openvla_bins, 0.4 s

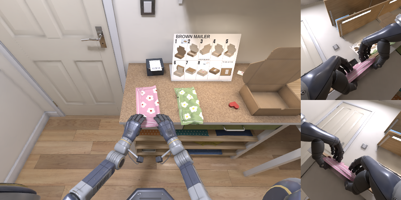R 38 125 774, -35 -22 91, -24 -92 -31, 35, tips 15 23 124, 21 72 125, 4 73 125, -13 70 122, -27 72 109. L -44 126 774, 35 -22 91, -24 92 31, 36, tips 15 -23 124, 21 -73 125, 4 -73 125, -13 -71 121, -28 -72 109. Base. Head 0 51. Camera 1479, 0 -63 -78

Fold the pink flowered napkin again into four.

127 128 123 128 128 128 66 128 130 128 128 125 128 128 124 128 128 125 128 128 125 128 129 128 124 128 128 128 65 128 126 128 128 132 128 128 133 128 128 132 128 128 132 128 128 128 128 128 128
